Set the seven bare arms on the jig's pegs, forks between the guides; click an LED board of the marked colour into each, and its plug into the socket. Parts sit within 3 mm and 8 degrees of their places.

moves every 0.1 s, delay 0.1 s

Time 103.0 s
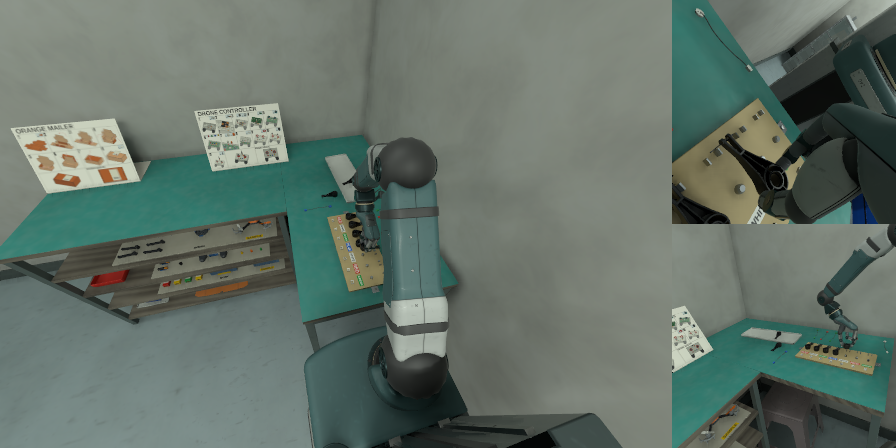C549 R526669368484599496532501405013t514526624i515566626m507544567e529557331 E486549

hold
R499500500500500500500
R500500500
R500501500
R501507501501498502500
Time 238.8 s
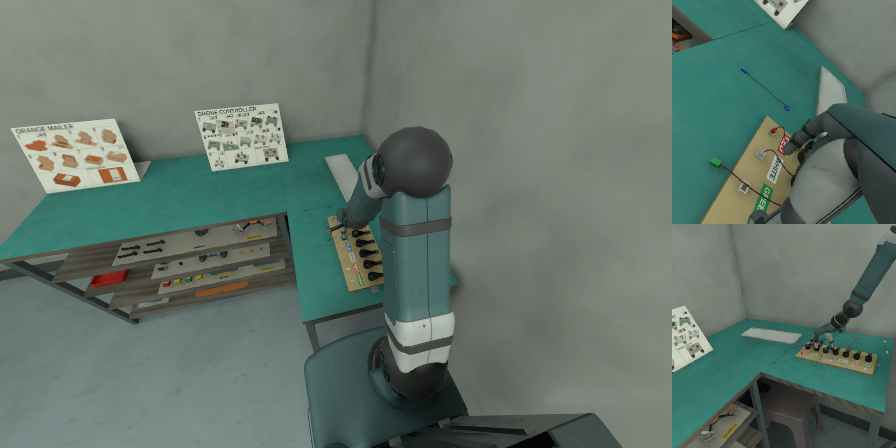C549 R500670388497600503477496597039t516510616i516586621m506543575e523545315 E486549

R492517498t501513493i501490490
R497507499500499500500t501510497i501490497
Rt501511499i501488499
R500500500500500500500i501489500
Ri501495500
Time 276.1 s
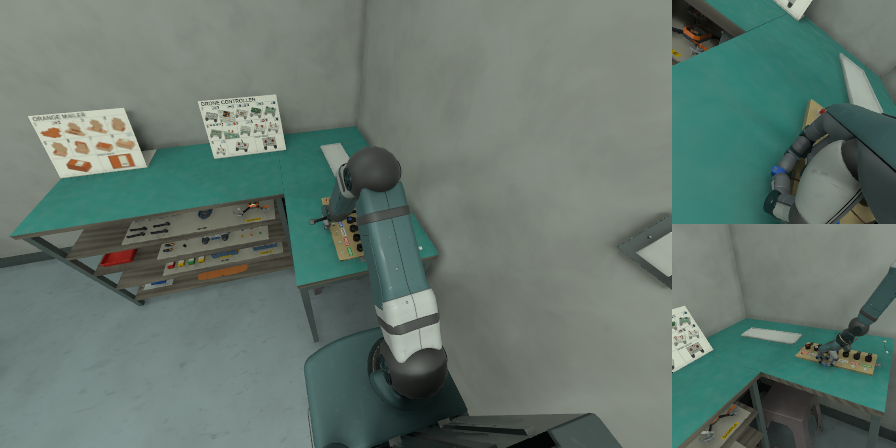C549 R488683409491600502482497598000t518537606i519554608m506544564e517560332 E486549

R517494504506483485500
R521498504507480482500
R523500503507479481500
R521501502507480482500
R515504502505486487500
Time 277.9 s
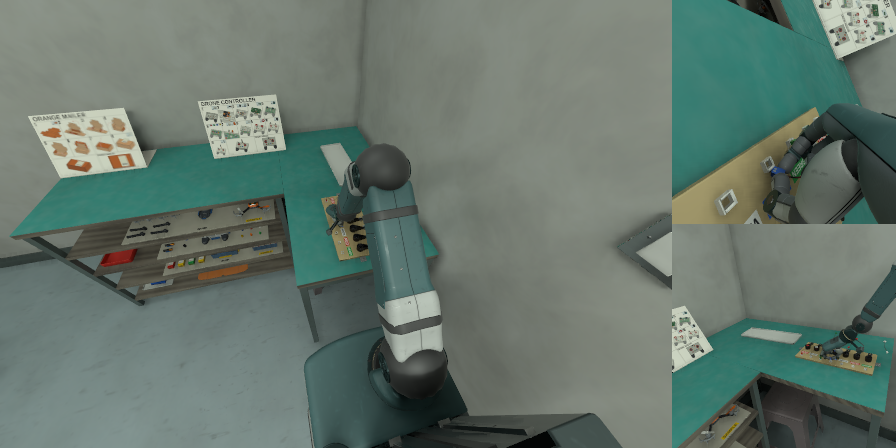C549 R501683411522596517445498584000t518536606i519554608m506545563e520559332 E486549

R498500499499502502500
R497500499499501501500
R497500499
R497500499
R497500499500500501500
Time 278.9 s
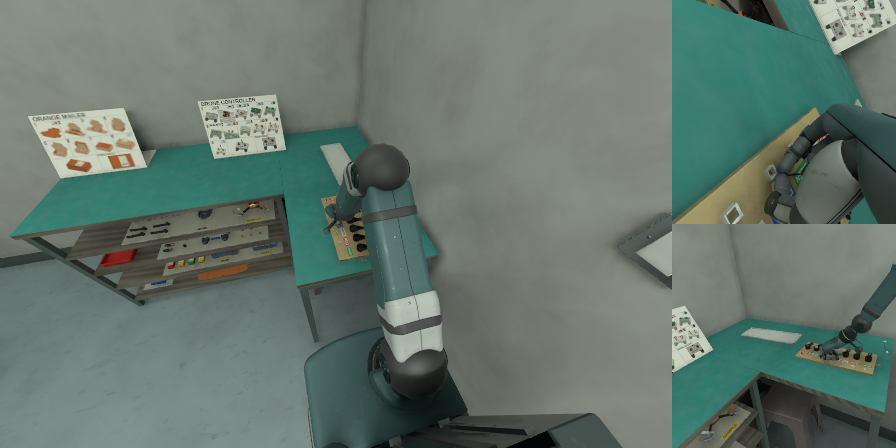C549 R499683410518598513450498586000t516536606i519554608m506545562e519559332 E486549

R504496499496513509500
R504496499496514509500
R503498498497514510500
R501499499497514510500t501505498i501495497
R501499499498509507500t501503499i501497498m500499501
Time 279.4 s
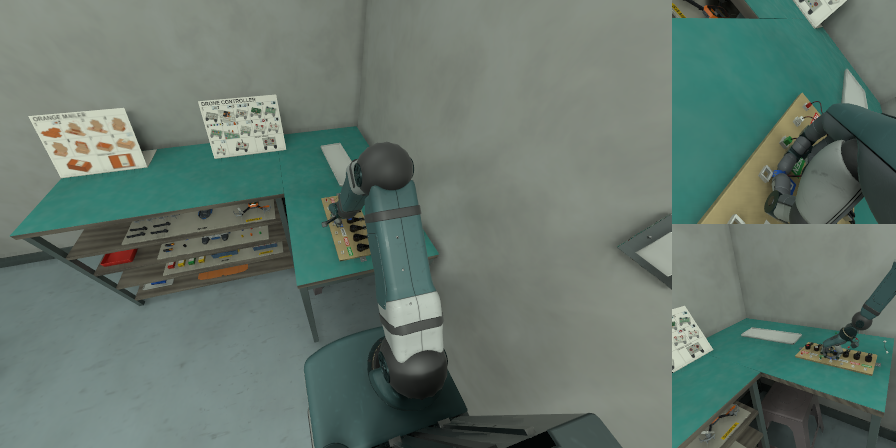C549 R499682410505600504470497595000t517537606i519554608m506545562e521558331 E486549

Rm500499503
R500500500
Rm500499503
R500500500500500500500
hold
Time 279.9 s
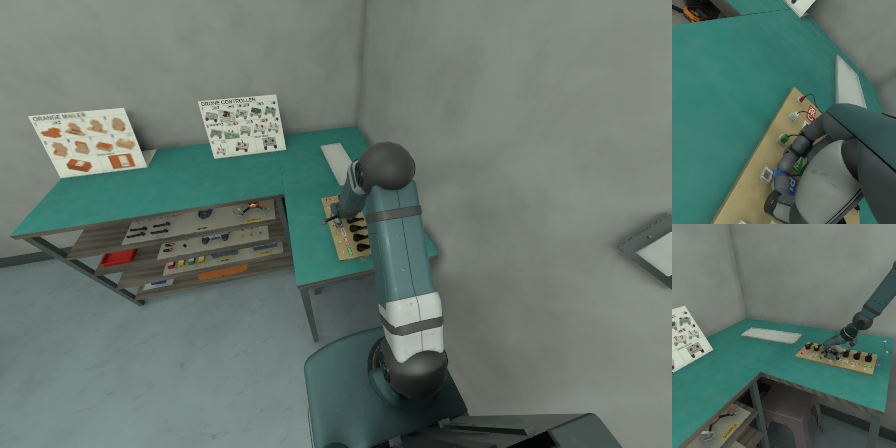C549 R499682409499600502478497598000t517536607i519554608m506544566e521558331 E486549

hold
R500501500
hold
R499502500
R499502500
R499503500
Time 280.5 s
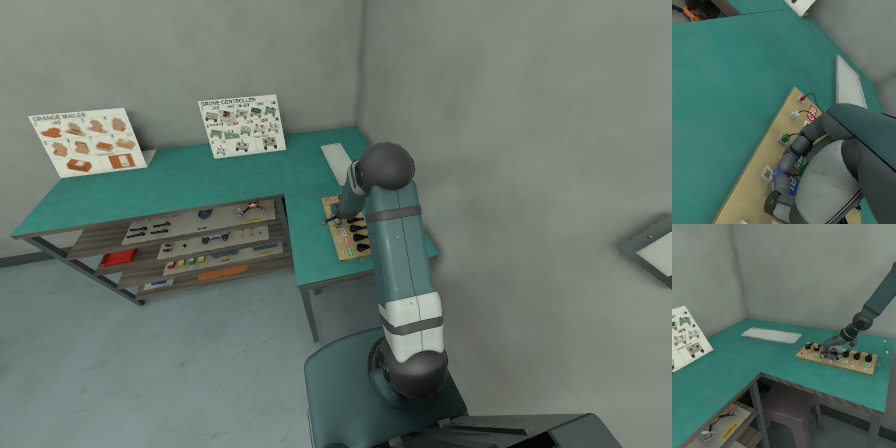C549 R499682409499600502478497598000t517536607i519554608m506544566e521558331 E486549

R499503499
R498503499t501504498i500496498
R498503499
R498503499t501505498i501495498m500501499
R497503499m500501498
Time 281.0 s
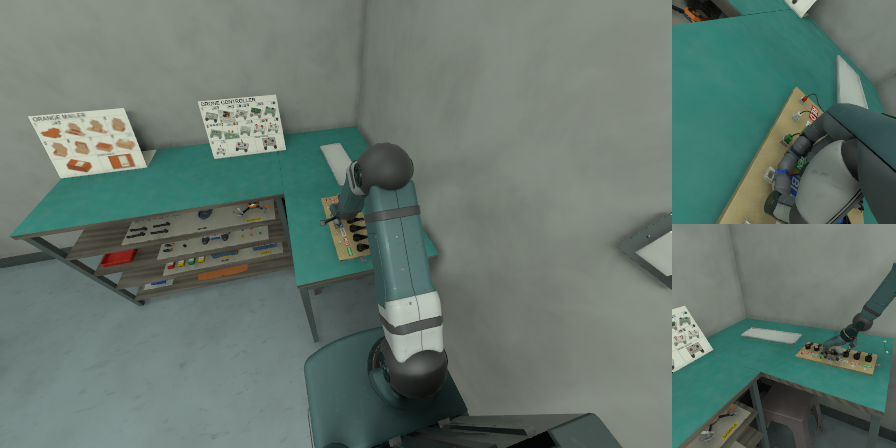C549 R498683409499600503478497597000t517536606i519554608m506544566e521559332 E486549

R497503499500500500500t501506498i501494497
R498502500m500501498
R498501500i501494497
R498501500
R497501499499500501500m500500499
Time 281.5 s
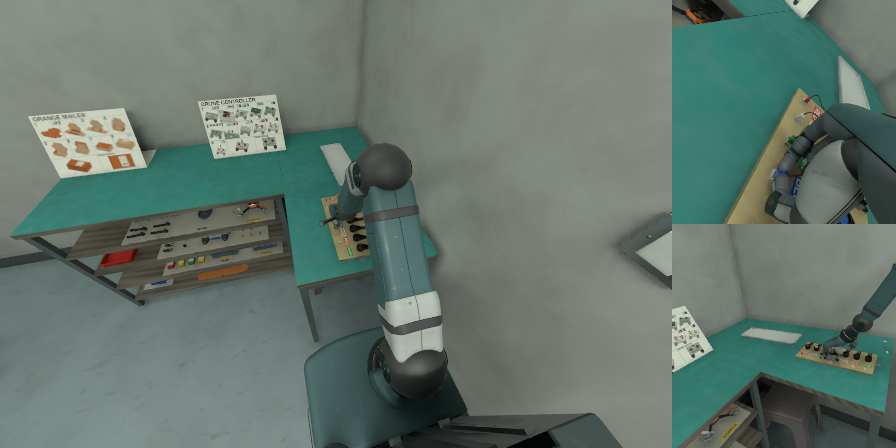C549 R497683409498600503478497597000t516536606i519554608m506545563e520559332 E486549

hold
R499502500500500500500
hold
R500501500
hold
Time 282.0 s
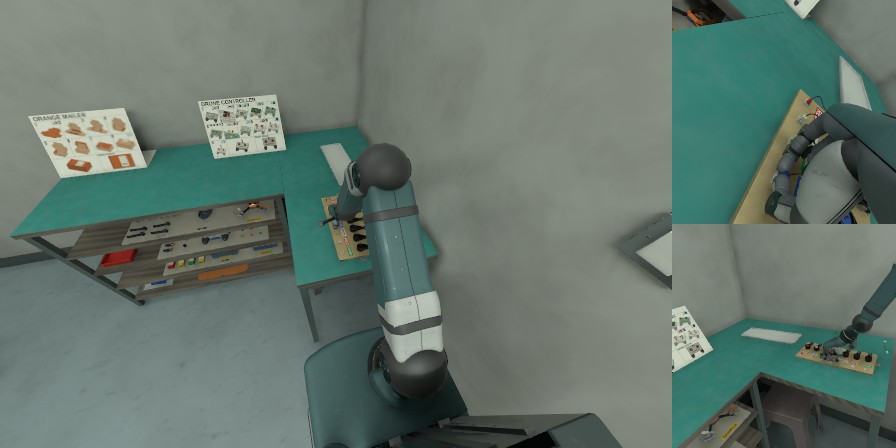C549 R497683409498600502478497597000t516536606i520554608m506545563e520559332 E486549

hold
R501501501t502503498i500498498m500499503
Rt502499499i499504499m500498507
R502500501t501496501i498507500m500499507
Rt501496501i499508500m500500507
R501498500i499505500
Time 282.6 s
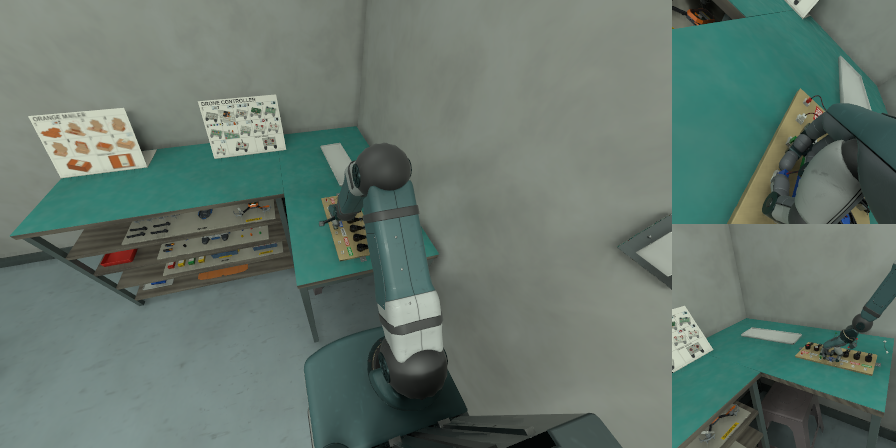C549 R497683409498600502478497597002t518534606i518559608m506543569e520559332 E486549

R501497500500501500500t500497500i500502500m500500505
R501495500500501501500t500499500m500501506
R500495500500502501500m500500506
Rt500501500m500500503
R500499500m500500498
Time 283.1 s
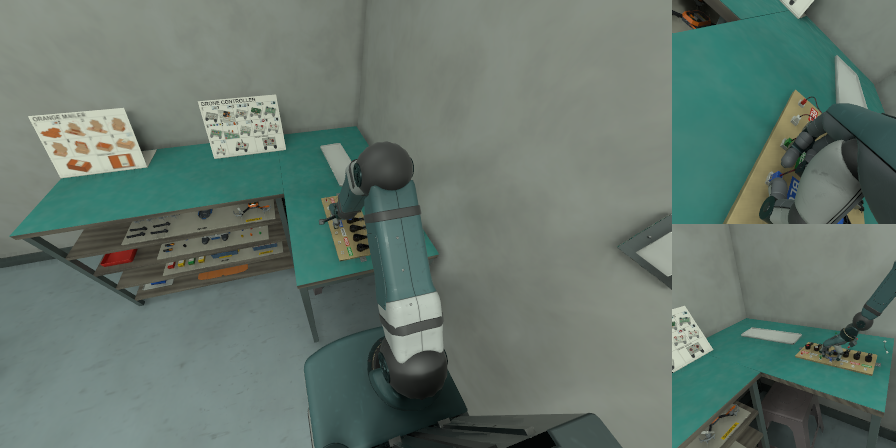C549 R497681409497600502480497598006t518531607i518562608m506544577e521558331 E486549

Rm500499498
Rm500500498
Rm500500499
hold
Rt500504500i500495500
hold
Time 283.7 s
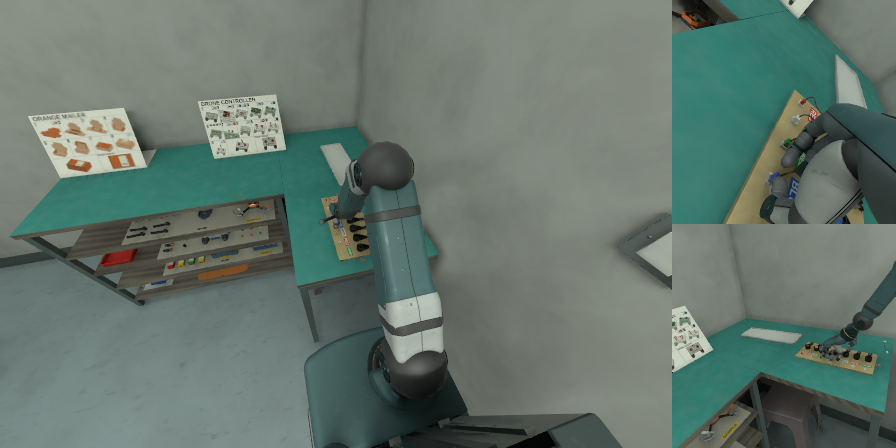C549 R497681409497600502480497598005t518532607i518562608m506544575e521558330 E486549

Rt500504500i501495500
Ri501495500
Ri501495500
Rt500497500i500495500
Ri500495499
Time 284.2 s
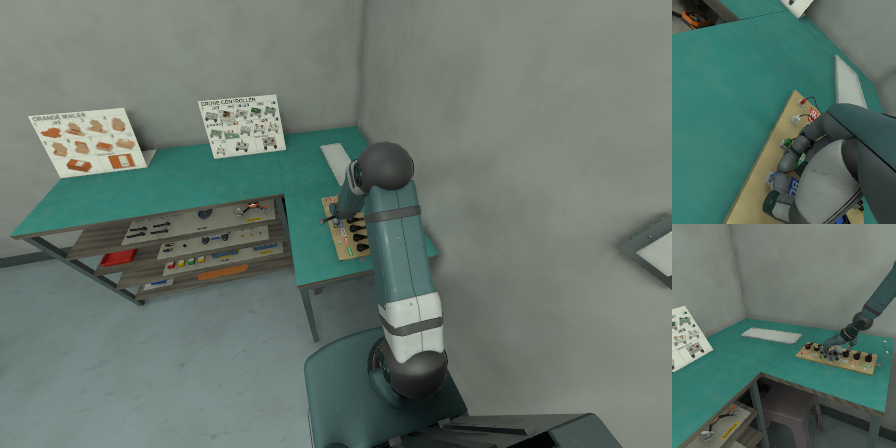C549 R497681409497600502480497598000t518536607i519554608m506544575e521558330 E486549

Rt500503498i500497498m500500499
Ri500497498m500500498
Rt500505498m500500498
Rt500504498i500497499m500500498
R500500500500500500500t501505498i501497498m500500498
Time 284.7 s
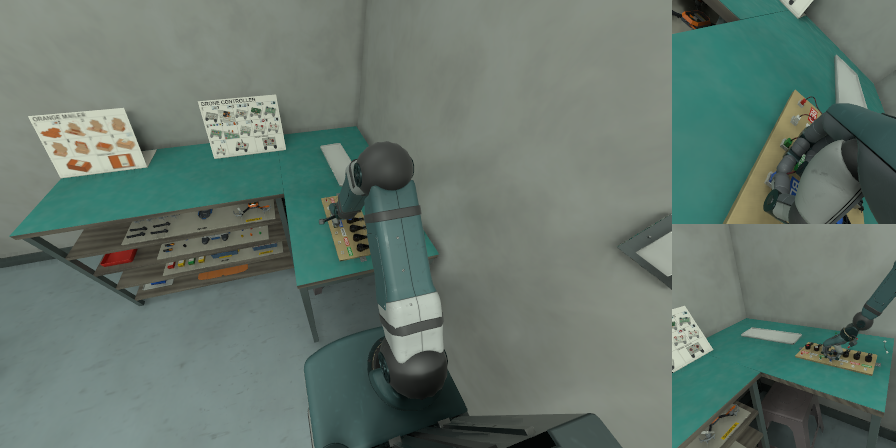C549 R497681409497600502480497598000t518537606i519551607m507544573e521558331 E486549

Rt501506498i501496498m500500497
Rt501507498i501495498
Rt501507497
Rt501508497i501494497m500500499
Rt501509496i501494496
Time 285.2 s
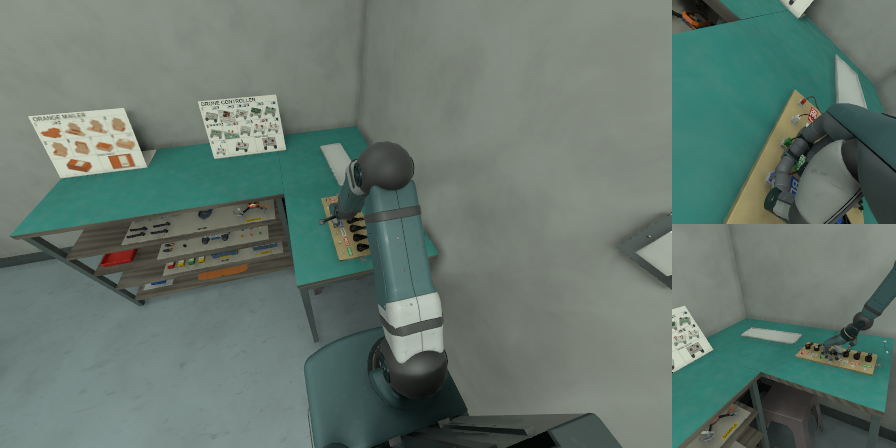C549 R497681409497600502480497598000t518538606i520549607m507544570e521558331 E486549

Rt501510495i502493495
hold
Rt501511495i502492495
Rt501511494i502491494m500500499
R500502501t501512494
R500506501i502490493
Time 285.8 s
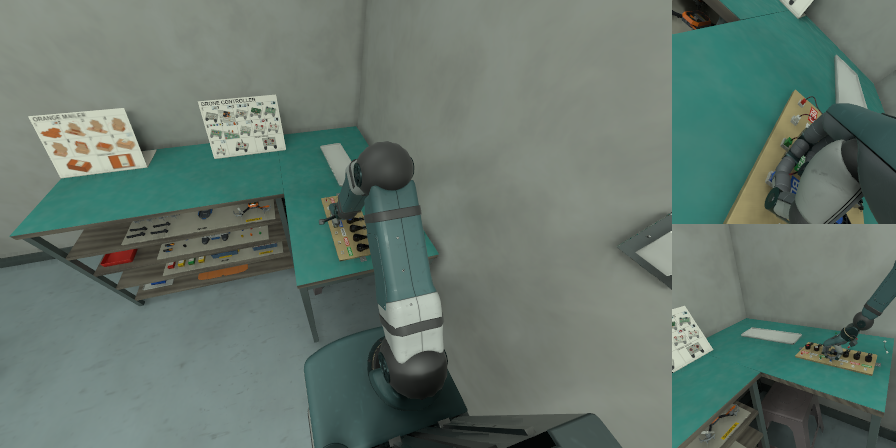C549 R497681409497600502480497598000t518539606i520549607m507544569e521558331 E486549

R500509501t501513493
R500511501i502489493m500500499
R500512502t501514493i502489493
Rt502515493i502489493
hold
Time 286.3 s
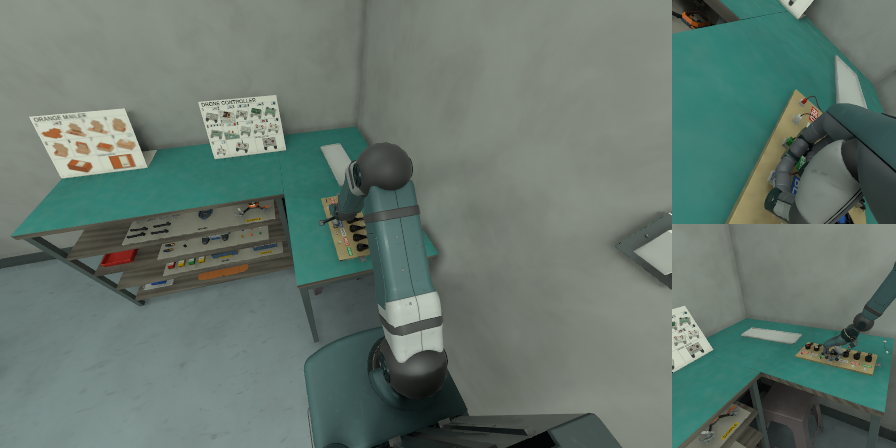C549 R497682409496600503480496598000t518538605i520548606m507544568e520558332 E486549

R500511501
Rt502516492i502488492m500500499
R500512501
R500514501t502517491i503487491
R500515501
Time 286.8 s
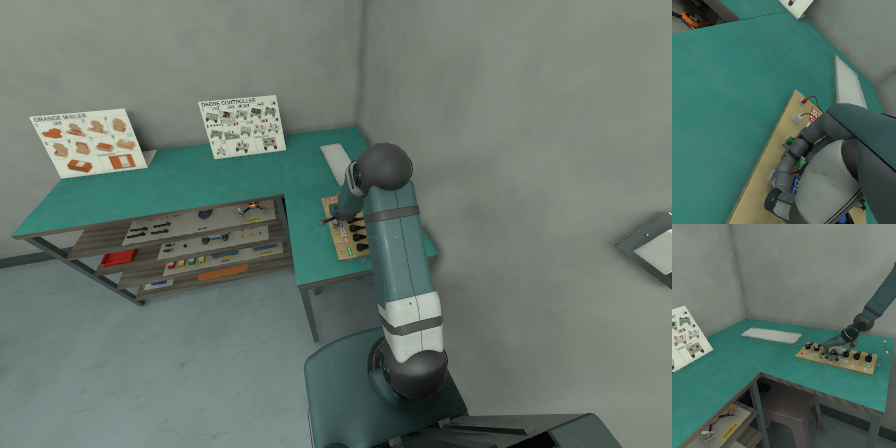C549 R497682409496600503480496598000t518538605i520548605m507544567e520559332 E486549

Rt503518491m500501499
hold
Rt503520490i503486490
hold
R501516501
R501518501t503521489i503485489m500500499
R500519501
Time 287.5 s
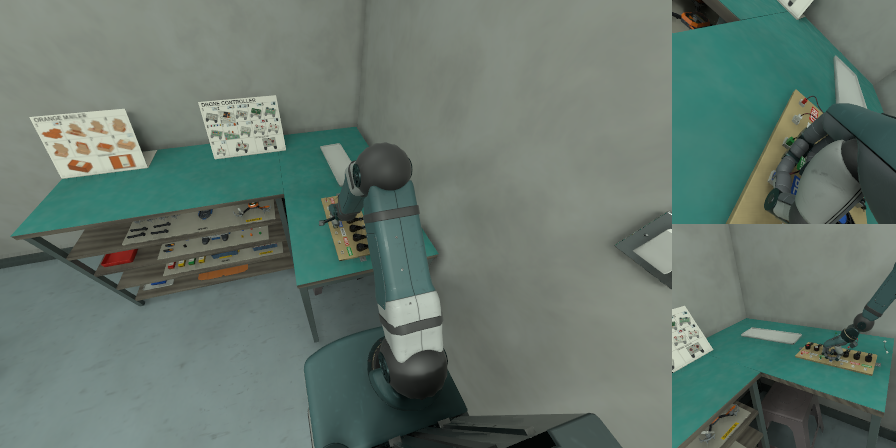C549 R497682410496600504480496598000t518538604i520548605m507545566e520559333 E486549

Rt503522488i503484488
hold
hold
Rt504523487i504483487m500500499
R501519501
R501521501t504524487i504482487
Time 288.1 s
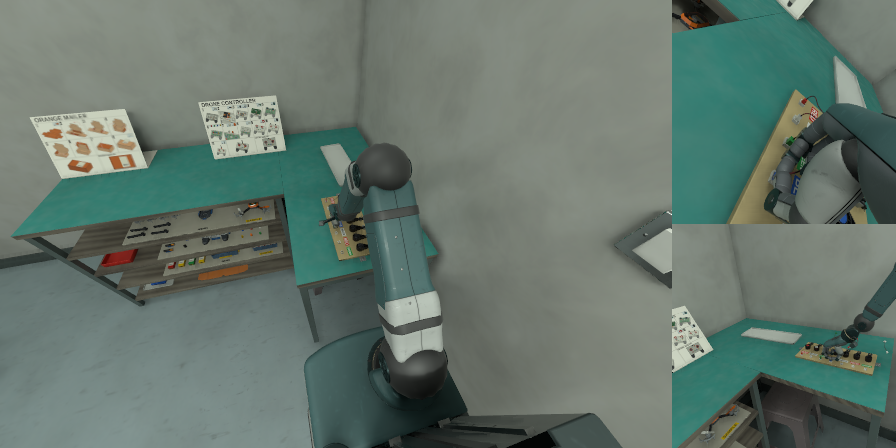C549 R497682410496600504480495598000t518538604i520548605m507545565e520559333 E486549

R501523501
Rt504525486i504481486m500500499
hold
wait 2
R500524501
hold
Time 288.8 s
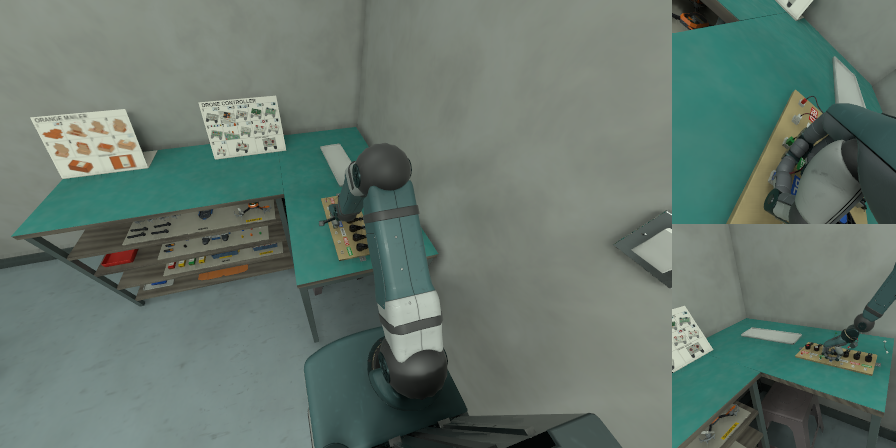C549 R497682410496600504480495598000t518538604i520548604m507545563e520559333 E486549

R501525501
hold
hold
R501520501t504523487i504484488
R501515501t502513495i501495496m499500503
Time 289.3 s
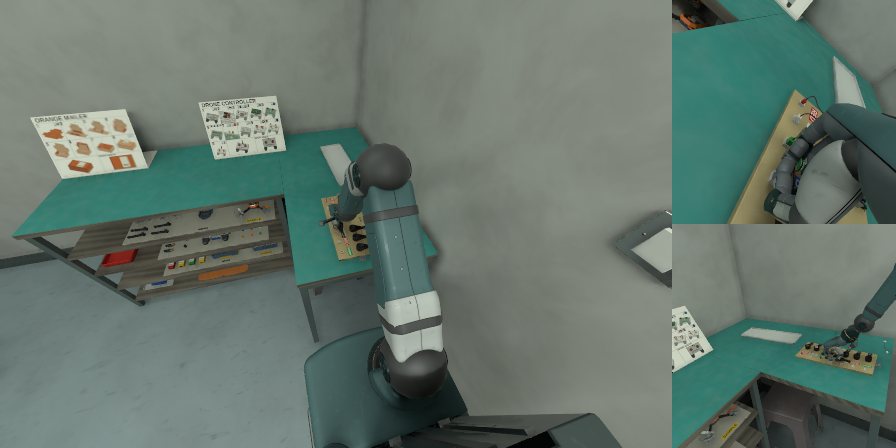C549 R497682410496600505480495598000t518538604i520548604m507545563e520559334 E486549

R501510501t500500501i498509502m500497506
R501506501t500494503i498514504m500499506
R500503502t500492504i497515505
R501500501t500493503i497514505m500500503
R501499500t500498501i498512505m500500502
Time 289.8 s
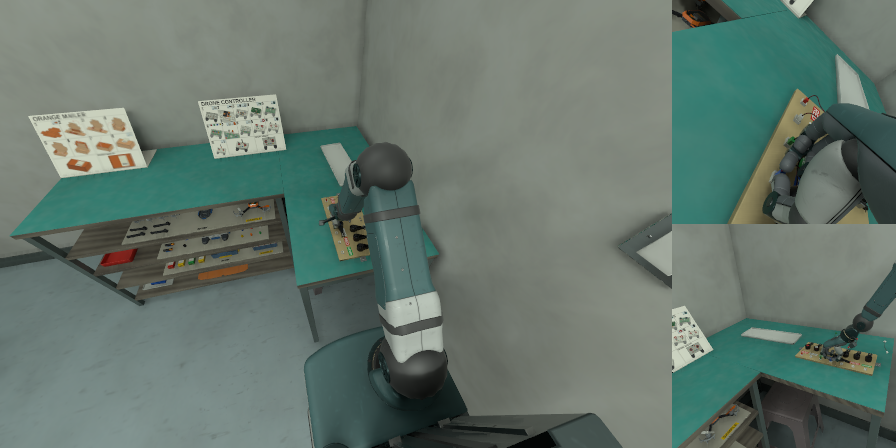C549 R497682409497600502480497598003t518533606i519558606m507543570e520558331 E486549

Ri499503501m499500504
R500498500t500501499i500497499
R500498500
R500497500i501496499
R500498500
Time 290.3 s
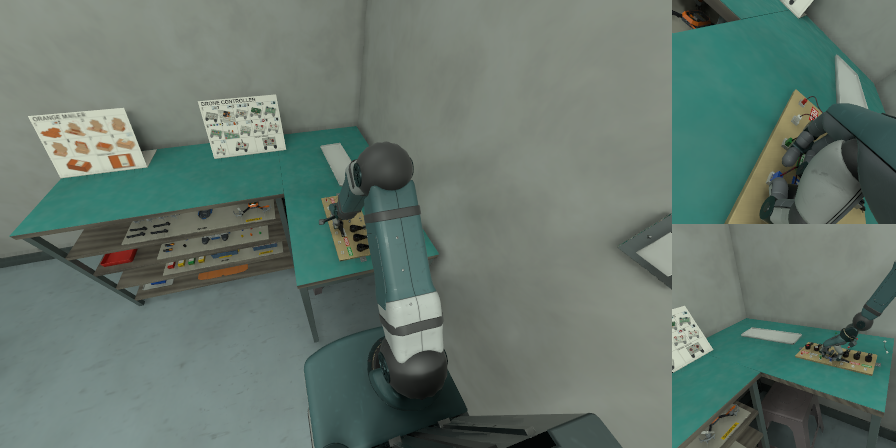C549 R497681409497600502480497598006t518532606i518563608m506543574e521558330 E486549

R500499500
hold
hold
R494496498500499500500
R488490497500497500500
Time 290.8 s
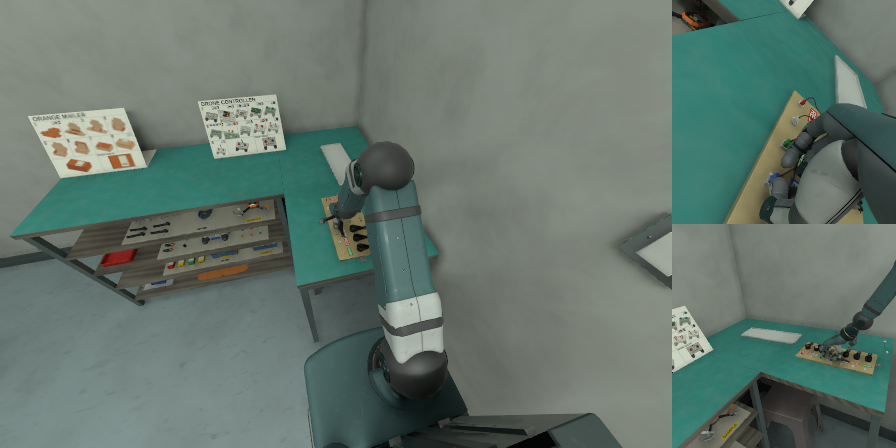C549 R497681409497600502480497598005t518532606i518562608m506543574e521557330 E486549

R489479497
R497470499
R512470502499502500500
R527477506498505499500
R539489509497506498500
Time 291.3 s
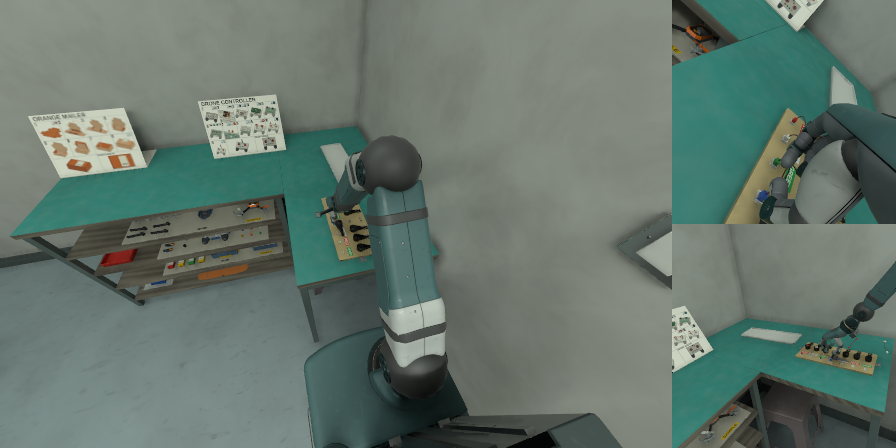C549 R497668408497600502479498598005t518532606i518562608m506543574e523550323 E486549

R544498509496507498500
R542503507497506498500
R535503505498505498500
R521502503
R508501501
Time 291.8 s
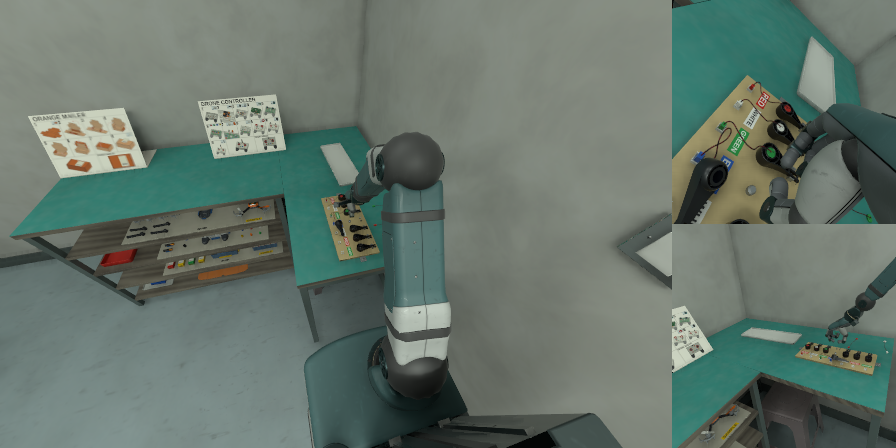C549 R516667412500600497490503599005t518532606i518562608m506543574e530551325 E486549

R502500500
hold
hold
hold
R486501498500499501500i499501500
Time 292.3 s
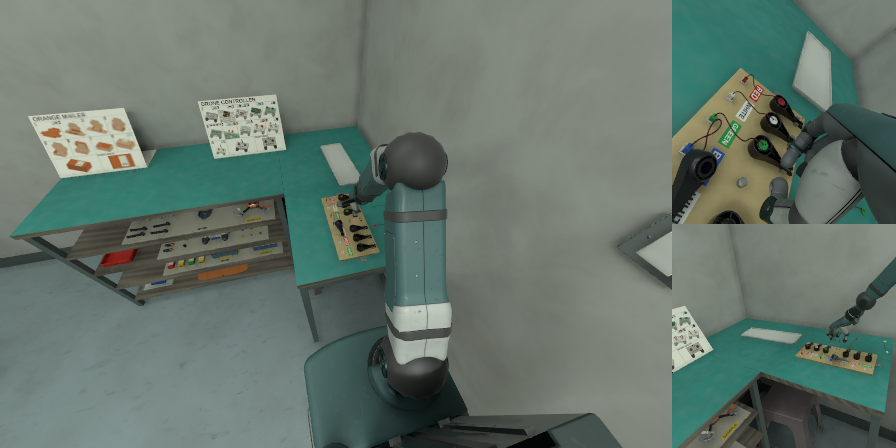C549 R517667412501600497490503599005t518532606i518562608m506543574e530551325 E486549

R472503496501497502500
R460504494502496503500
R456504492503495503500
R459509491503495503500
R466515492502496503500
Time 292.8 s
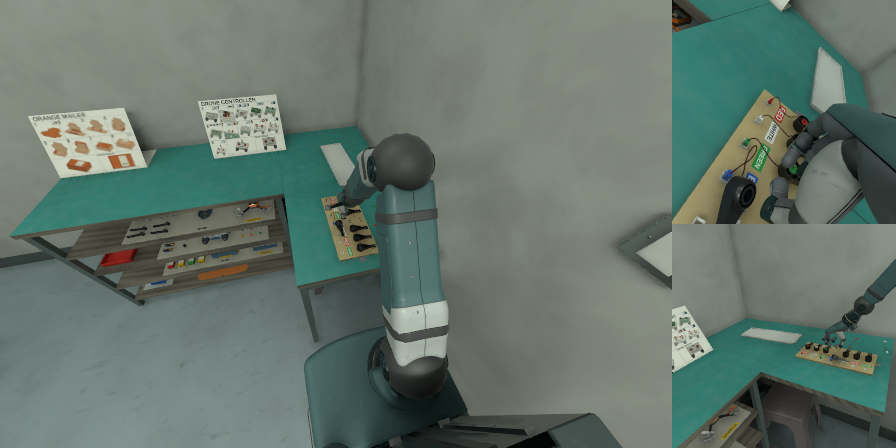C549 R501669409497600500483500599005t517532606i518563608m506543574e523551324 E486549

R479522495501498502500
R493525498
R503522501500501501500
R508516502500502500500
R509512502500502500500
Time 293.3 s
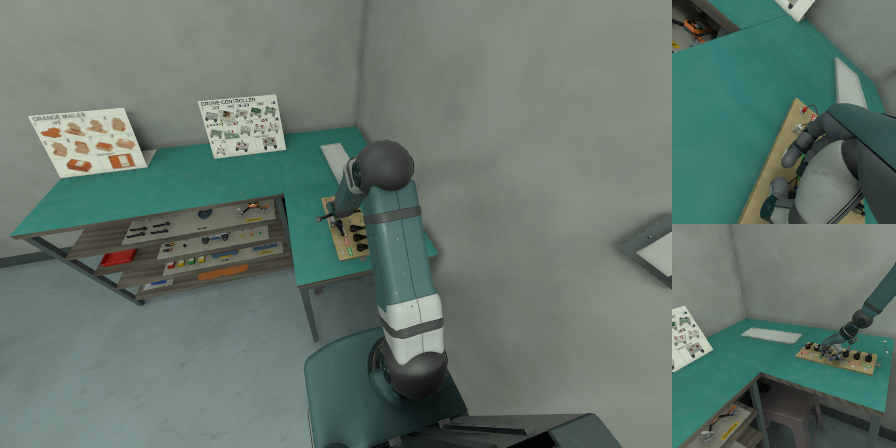C549 R495679408494600501481498598005t517532606i518563608m506543574e520556329 E486549

R507509501
R503505501
R501502500
hold
Rm501500501
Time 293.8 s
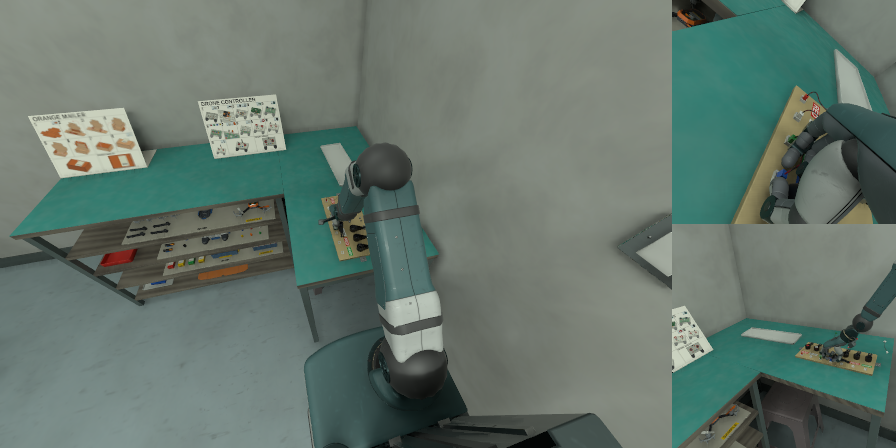C549 R497683408494600501483498599005t517532606i518563608m506543574e520559332 E486549

Rt500505500i501495500
hold
Ri501495500
Ri500495500
Rt500496500i500495500
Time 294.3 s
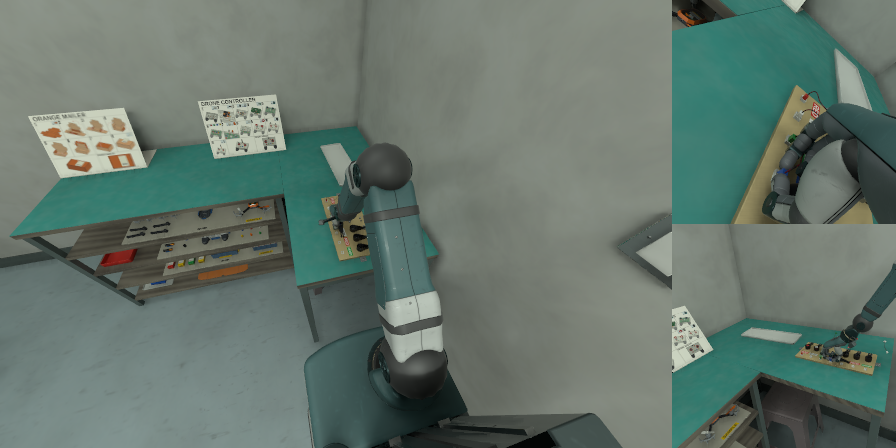C549 R497683408495600501483498599000t517536606i519558608m507543575e520559332 E486549

Ri500495500
Rt500500499i500498499m499500499
Rt501505498i501497497m499500497
Rt501507497i501495496
Rt501506498i501495497m500500497
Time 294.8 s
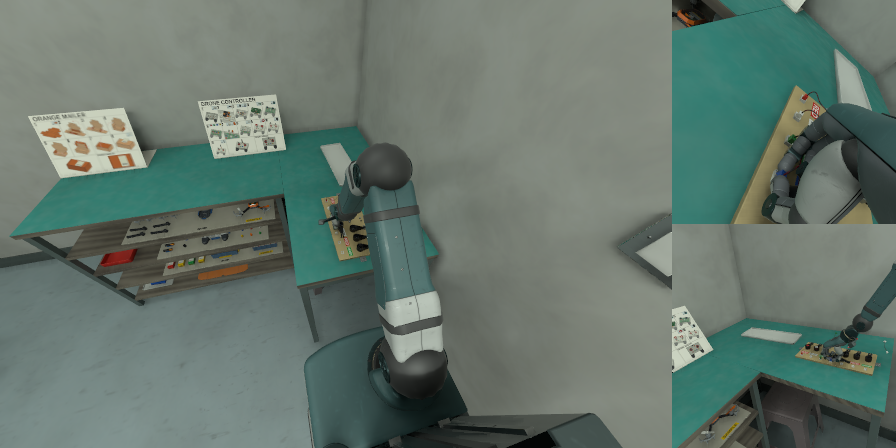C549 R497683408495600501483498599000t518535606i519554608m506543573e520559332 E486549

Rm500500497
Rm500500497
Rm500500497
Rt500505498i501494497m500500497
R500497500
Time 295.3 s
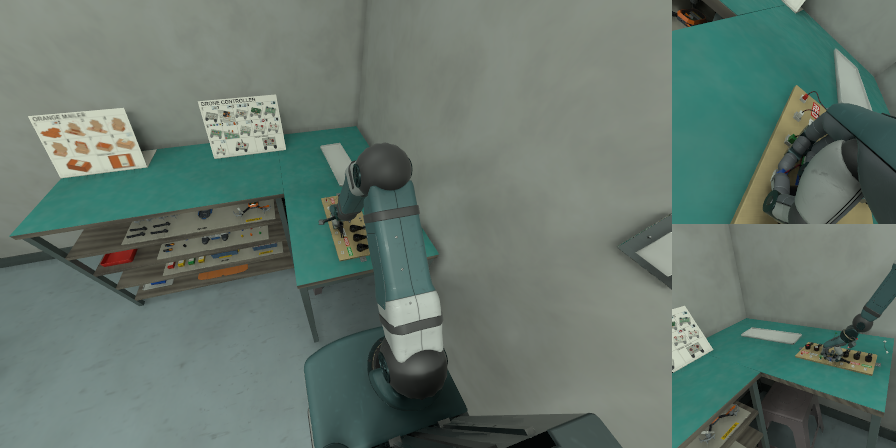C549 R497683408494600501483498599000t518536606i519555608m506543568e520559331 E486549

R500494500m500500497
R500492499
R500490499m500500497
R498489498
R497488497
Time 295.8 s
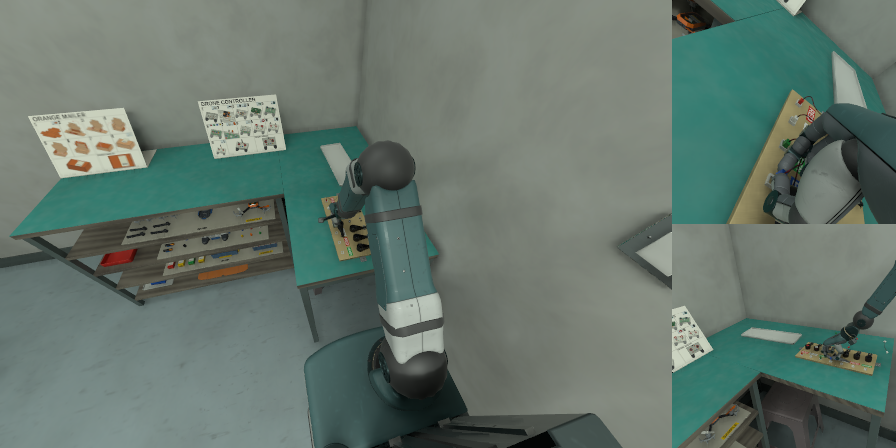C549 R497679408494600501483498599000t518536606i519554608m506544564e521557330 E486549

R497487496500499500500m500501499
R497487496
R497488497
R498490497
R499493498
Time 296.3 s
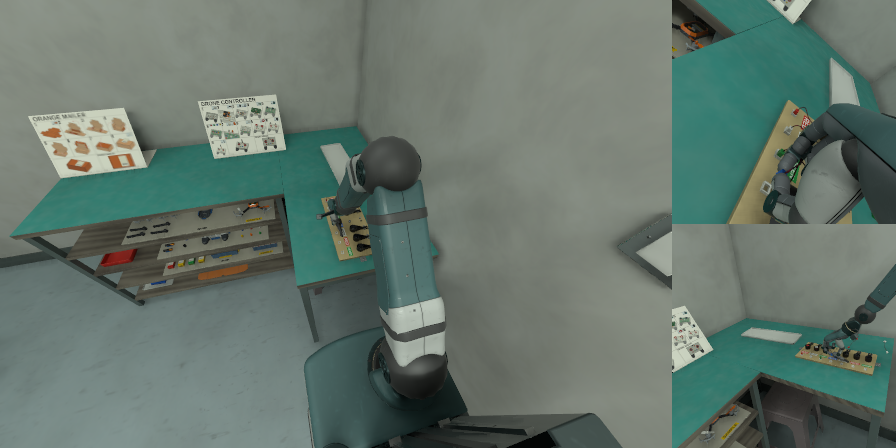C549 R495673406494600501482498598000t518536606i519554608m506544563e521553325 E486549

hold
hold
hold
R500495499
R500490498
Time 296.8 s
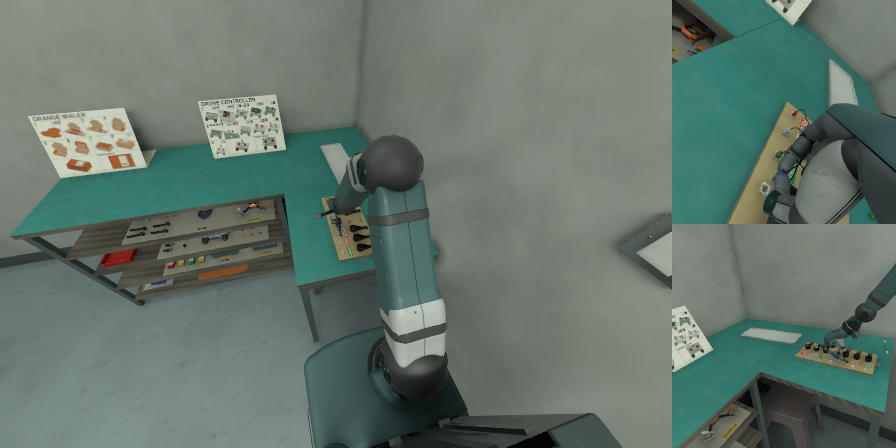C549 R495671406494600501482498598000t518536606i519554608m506544563e521551324 E486549

R500488498
R500488498
R501488498
R501487497
R501488497
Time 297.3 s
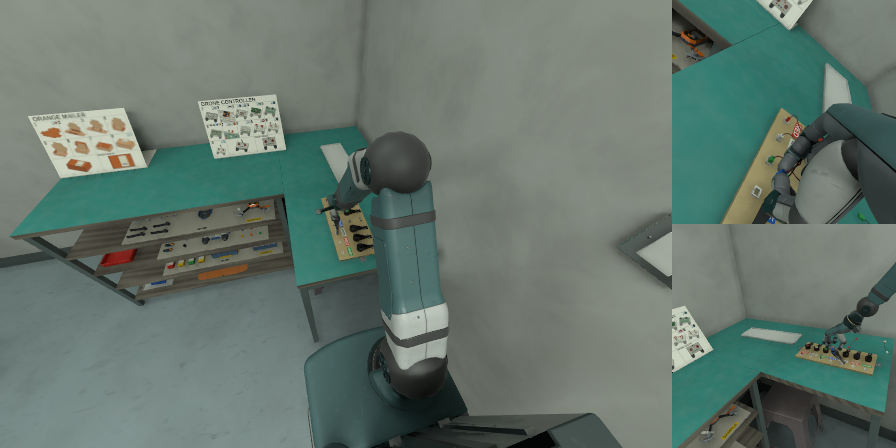C549 R496665405494600501482498598000t518536606i519554608m506544563e522548320 E486549

R500488498
R500488498
R501488498
R501488498
R501490498
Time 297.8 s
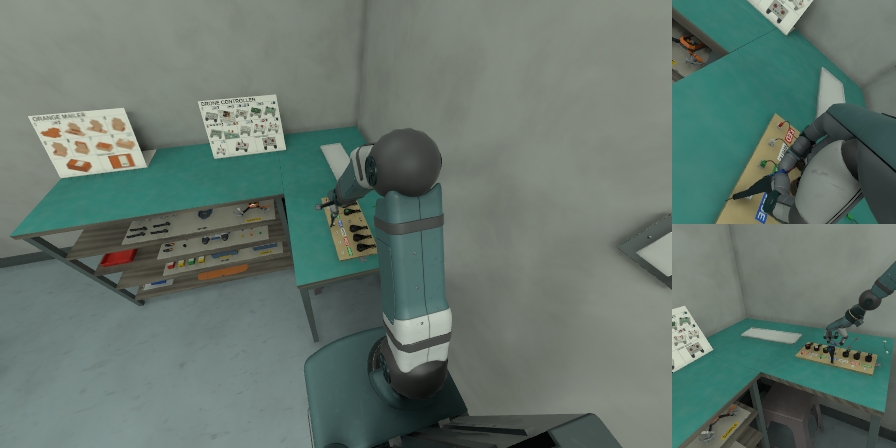C549 R496659403494600501482498598000t518536606i519554608m506544563e524544315 E486549

R500493499
hold
hold
hold
hold
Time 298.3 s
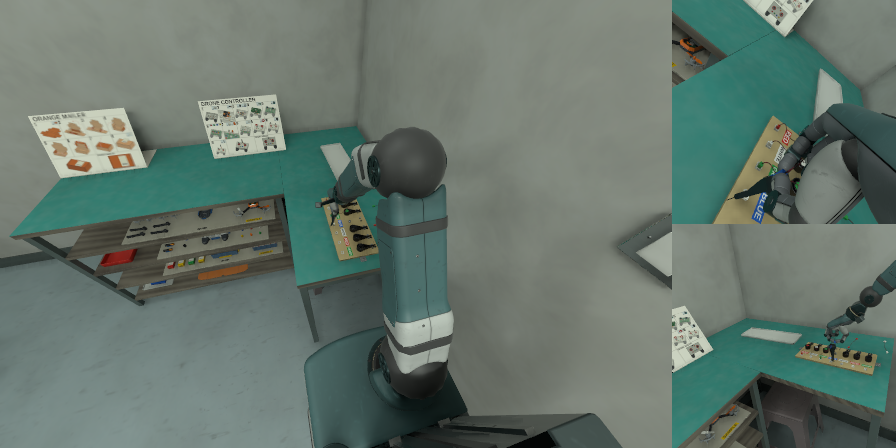C549 R496657403494600501482498598000t518536606i519554608m506544563e524544314 E486549

hold
hold
hold
hold
hold
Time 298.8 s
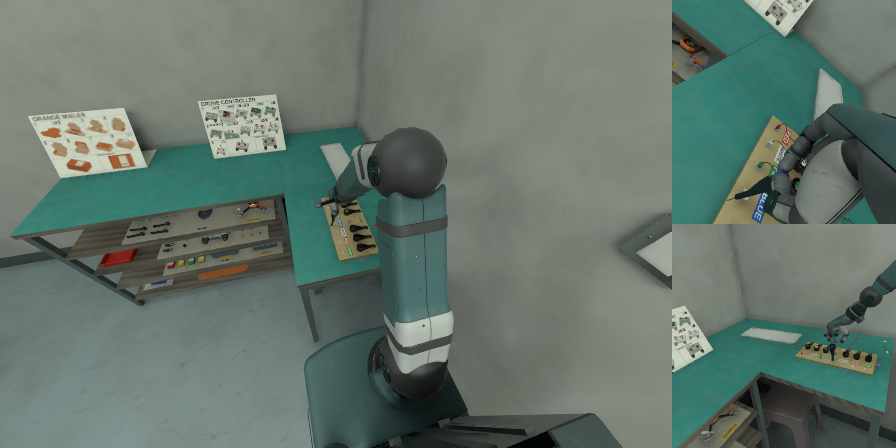C549 R496657403494600501482498598000t518536606i519554608m506544563e524544314 E486549

hold
hold
R499495499
R499489499500499500500
R499485499
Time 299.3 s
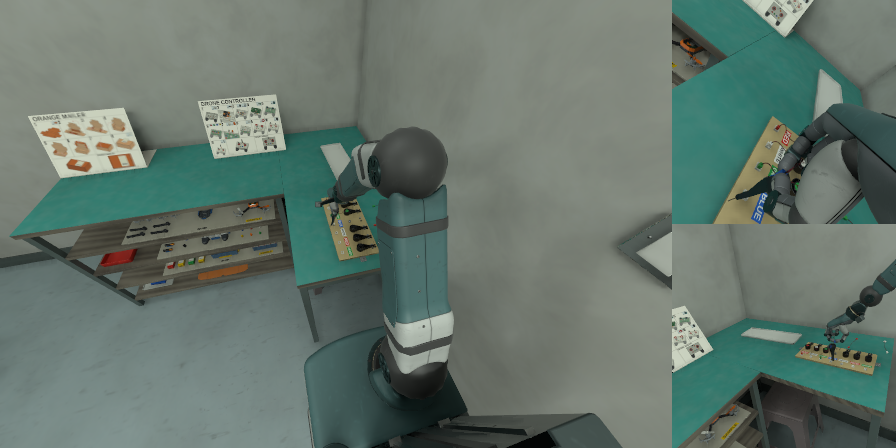C549 R496655403494600501482498598000t518536606i519554608m506544563e524543312 E486549

R498485500
R497486500
R496486500500499500500
R493487498500498500500
R489490496500497500500
